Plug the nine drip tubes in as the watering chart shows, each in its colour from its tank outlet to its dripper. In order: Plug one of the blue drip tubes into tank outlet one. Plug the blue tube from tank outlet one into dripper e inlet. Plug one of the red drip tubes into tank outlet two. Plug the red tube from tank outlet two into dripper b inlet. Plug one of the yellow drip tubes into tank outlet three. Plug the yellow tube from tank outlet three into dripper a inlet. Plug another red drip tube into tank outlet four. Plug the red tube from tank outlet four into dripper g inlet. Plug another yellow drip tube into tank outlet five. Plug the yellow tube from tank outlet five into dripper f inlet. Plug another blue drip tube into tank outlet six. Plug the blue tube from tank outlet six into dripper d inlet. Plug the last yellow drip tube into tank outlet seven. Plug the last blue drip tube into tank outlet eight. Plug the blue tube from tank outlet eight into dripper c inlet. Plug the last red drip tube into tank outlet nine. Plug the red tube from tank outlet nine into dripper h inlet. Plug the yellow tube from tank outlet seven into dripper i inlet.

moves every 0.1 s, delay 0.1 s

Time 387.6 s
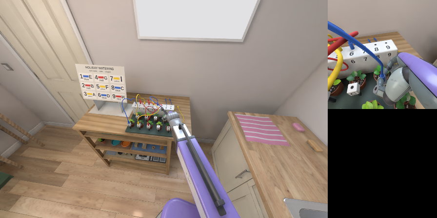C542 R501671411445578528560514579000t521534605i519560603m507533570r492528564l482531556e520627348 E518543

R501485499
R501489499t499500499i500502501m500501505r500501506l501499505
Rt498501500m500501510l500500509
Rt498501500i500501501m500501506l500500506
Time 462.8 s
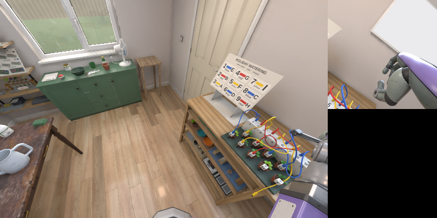C546 R656594308556575534567434535006t518530603i518566605m506536587r492532579l482532571e595584261 E577546

B494545500
B493548500
B493550500
B493552500
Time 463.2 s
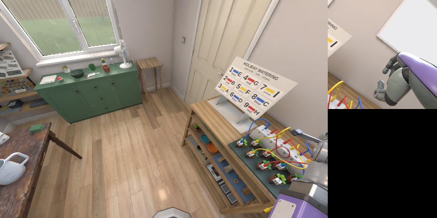C546 R656594308556575534567434535006t518530603i518566605m506536587r492532579l482532571e594584263 E577546

B493555500
B493557500
B492559500
B492561500
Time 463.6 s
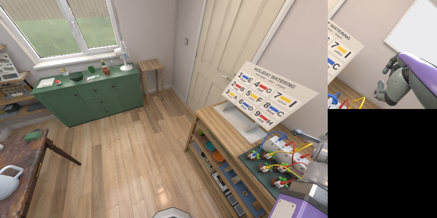C546 R656594308556575534567434535006t518530603i518566605m506536587r492532579l482532571e594584264 E577546

B492562500
B491564500
B491566500
B491566500
